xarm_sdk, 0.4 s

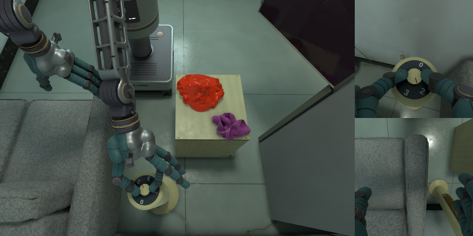R 724 -145 842, 0 0 -100, 0 100 0, 202, tips 0 -119 232, 37 116 235, 0 116 235, -37 116 235. L 1133 189 834, 71 17 -68, 23 -97 0, 29, tips 0 31 231, 37 -143 223, 0 -26 233, -37 -145 221. Camera 1172 301 1550, -39 0 -92, 0 100 1
right.set_servo_cartesian([724.0, -145.3, 841.9, -179.9, -0.1, 180.0])
right.set_gripper_position(850)
right.move_thumb(0.0, -119.0, 232.1)
right.move_index(36.8, 116.4, 234.7)
right.move_middle(0.0, 116.4, 234.7)
right.move_ring(-36.8, 116.4, 234.7)
left.set_servo_cartesian([1133.5, 188.6, 834.0, -179.6, -47.2, 13.0])
left.set_gripper_position(121)
left.move_thumb(0.0, 31.2, 230.9)
left.move_index(36.8, -143.2, 223.4)
left.move_middle(0.0, -25.8, 233.5)
left.move_ring(-36.8, -144.8, 220.7)

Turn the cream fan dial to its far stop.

right.set_servo_cartesian([724.3, -144.5, 841.7, -179.9, 0.0, 180.0])
left.set_servo_cartesian([1132.2, 189.9, 829.6, -180.4, -45.5, -3.7])
left.set_gripper_position(59)
left.move_thumb(0.0, 16.4, 225.2)
left.move_index(36.9, -136.7, 226.7)
left.move_middle(0.0, -2.8, 224.5)
left.move_ring(-36.9, -127.4, 230.9)
